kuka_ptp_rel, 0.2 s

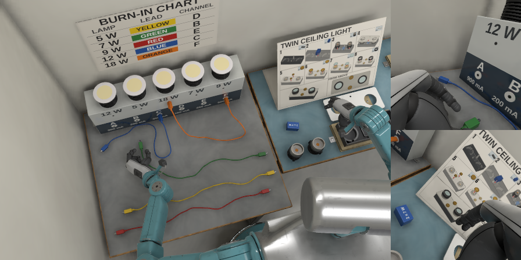R joints 24 33 -8 132 29 -105 27, 443 -271 154, -8 0 -100, 100 0 -8, 96, tips 15 -12 123, 21 106 124, 4 106 125. L joints 13 53 -30 96 163 45 -28, 556 435 36, 77 -27 -57, -32 -95 0, 18, tips 15 -24 124, 15 -70 126, 6 -43 74. Torso joints 280. Base. Camera 63 342 1445, 35 -9 -93, -27 -96 -1

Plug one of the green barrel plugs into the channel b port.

L: PTP_REL {A1 2.47, A2 -5.51, A3 -0.08, A4 -1.89, A5 -2.59, A6 7.54, A7 -0.04}
L: GRIP(18.2)
